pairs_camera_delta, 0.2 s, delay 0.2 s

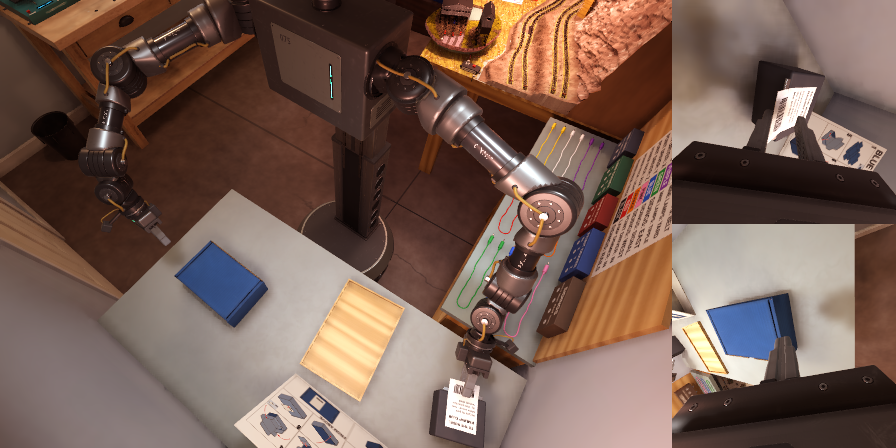R -519 51 1045, 34 71 62, -72 -23 65, 0. L 335 421 891, -17 95 25, -19 22 -96, 32. Base. Camera 1088, -3 -48 -88

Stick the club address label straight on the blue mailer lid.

R: position x=+0 y=+1 z=+0 rotation rx=+0.1 ry=+0.0 rz=+0.0 | L: position x=+0 y=+3 z=-3 rotation rx=-0.4 ry=-0.1 rz=-0.1 grip=-32 | base forward=+0 left=+0 turn_left=+0.0
